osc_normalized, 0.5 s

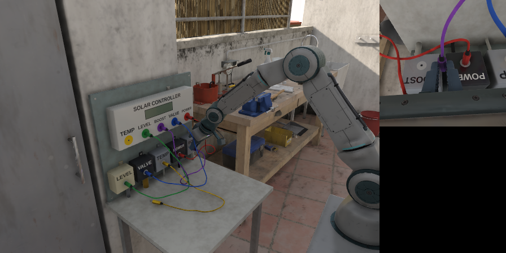R 704 -38 120, 56 -6 -83, 9 100 -1, 12. Base. Camera 97 787 637, 56 -74 -38, -80 -59 -3

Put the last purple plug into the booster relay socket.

[-0.006, -0.112, -0.057, 0.000, 0.000, 0.000, 1.00, 0.000, 0.000, 0.000]
